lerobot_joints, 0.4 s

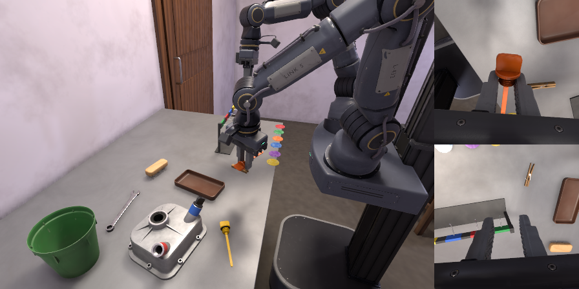R joints -38 36 1 74 -9 78 39, 441 66 295, -3 15 -99, -4 99 15, 30. L joints 29 11 8 113 -14 51 52, 367 332 142, 3 -17 -99, 91 -41 9, 18. Torso joints 509. Camera 232 884 532, 32 -80 -50, -93 -37 -1
{"right_j1.pos": -37.9, "right_j2.pos": 36.4, "right_j3.pos": 1.1, "right_j4.pos": 74.4, "right_j5.pos": -8.8, "right_j6.pos": 77.6, "right_j7.pos": 39.2, "right_grip.pos": 28, "left_j1.pos": 29.3, "left_j2.pos": 11.4, "left_j3.pos": 8.2, "left_j4.pos": 113.5, "left_j5.pos": -14.1, "left_j6.pos": 50.6, "left_j7.pos": 52.1, "left_grip.pos": 17, "t1.pos": 509.1}

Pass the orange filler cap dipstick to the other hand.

{"right_j1.pos": -36.9, "right_j2.pos": 38.3, "right_j3.pos": 3.9, "right_j4.pos": 71.9, "right_j5.pos": -4.3, "right_j6.pos": 75.1, "right_j7.pos": 37.7, "right_grip.pos": 28, "left_j1.pos": 34.1, "left_j2.pos": 9.4, "left_j3.pos": 13.0, "left_j4.pos": 108.8, "left_j5.pos": -5.1, "left_j6.pos": 58.1, "left_j7.pos": 15.0, "left_grip.pos": 0, "t1.pos": 509.1}
